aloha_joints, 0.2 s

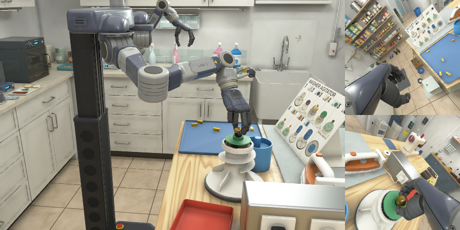R joints 51 78 -86 93 42 -103 102, 526 -333 221, 1 0 -100, 41 -91 0, 27, tips 15 26 125, 23 67 126, 7 69 125, -10 40 66, -22 39 60. L joints 104 74 -35 116 94 -109 5, 282 422 406, 0 0 -100, -100 0 0, 40, tips 15 -19 124, 21 -74 125, 4 -75 125, -12 -75 122, -27 -77 109. Torso joints 745. Base. Camera 406 -1359 635, -10 94 -34, 99 10 0
[1.811, 1.286, -0.603, 2.030, 1.643, -1.911, 0.094, 0.42, 0.015, -0.019, 0.124, 0.021, -0.074, 0.125, 0.004, -0.075, 0.125, -0.012, -0.075, 0.122, -0.027, -0.077, 0.109, 0.888, 1.365, -1.506, 1.626, 0.731, -1.802, 1.772, 0.28, 0.015, 0.026, 0.125, 0.023, 0.067, 0.126, 0.007, 0.069, 0.125, -0.010, 0.040, 0.066, -0.022, 0.039, 0.060, 0.745, 0.000, 0.000, 0.000]

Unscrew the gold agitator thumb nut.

[1.815, 1.285, -0.600, 2.031, 1.647, -1.913, 0.094, 0.42, 0.015, -0.019, 0.124, 0.021, -0.073, 0.125, 0.004, -0.075, 0.125, -0.012, -0.075, 0.122, -0.027, -0.078, 0.109, 0.847, 1.357, -1.488, 1.583, 0.735, -1.872, 1.843, 0.10, 0.015, 0.031, 0.124, 0.023, 0.063, 0.125, 0.006, 0.064, 0.125, -0.010, 0.040, 0.066, -0.021, 0.039, 0.059, 0.745, 0.000, 0.000, 0.000]
